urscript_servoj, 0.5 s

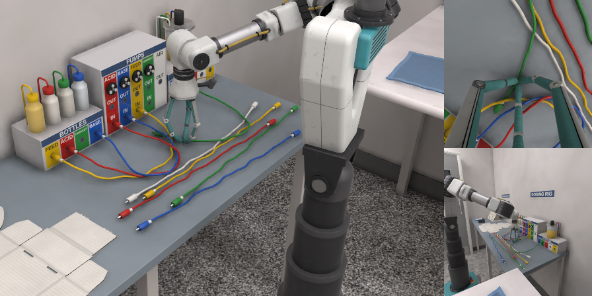R joints 55 53 -81 108 63 -78 -47, 508 -256 792, 0 0 -100, -24 97 0, 5, tips 0 -7 200, 9 6 200, -8 6 200. Torso joints 428. Base. Camera -275 1092 1795, 37 -75 -55, -89 -46 3
servoj([0.9632, 0.9190, -1.4202, 1.8850, 1.1056, -1.3622, -0.8231])
rq_move(247)
set_thumb([0.000, -0.007, 0.200])
set_index([0.009, 0.006, 0.200])
set_middle([-0.008, 0.006, 0.200])
set_torso([0.428])
set_base([0.000, 0.000, 0.0000])

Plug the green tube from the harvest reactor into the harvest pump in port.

servoj([0.9261, 0.9980, -1.4293, 1.9729, 1.0781, -1.3323, -0.8299])
rq_move(249)
set_thumb([0.000, 0.007, 0.195])
set_index([-0.008, -0.005, 0.193])
set_middle([0.007, -0.004, 0.194])
set_base([0.000, 0.000, -0.0001])
